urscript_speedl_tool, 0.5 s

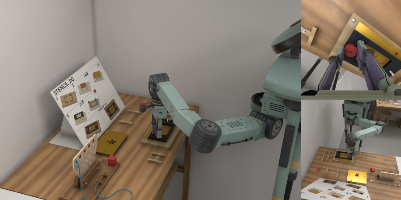R 41 991 1556, 0 100 0, -23 0 97, 28. Base. Camera 1048, 0 47 88, 100 -1 0

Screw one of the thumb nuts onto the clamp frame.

speedl(in_tool([0.000, 0.001, 0.000, 0.00, 0.00, 1.85]), a=5)
rq_move(211)
set_base([0.000, 0.000, 0.000])
